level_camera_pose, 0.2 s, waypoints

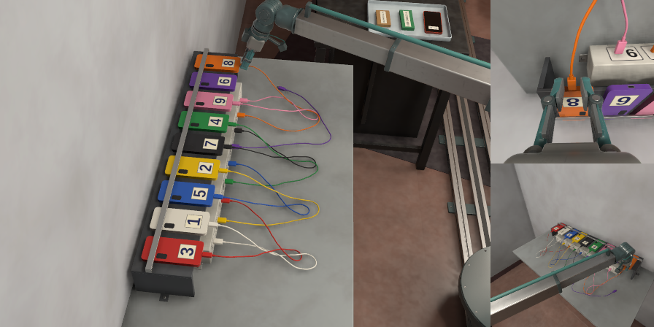R 1 1308 1627, -34 94 4, -12 0 -99, 25. Base. Camera 1434, 0 75 66, 100 0 0
R500827657466594504488500401025 B500500500

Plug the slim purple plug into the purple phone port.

R502825657466594504488500401025
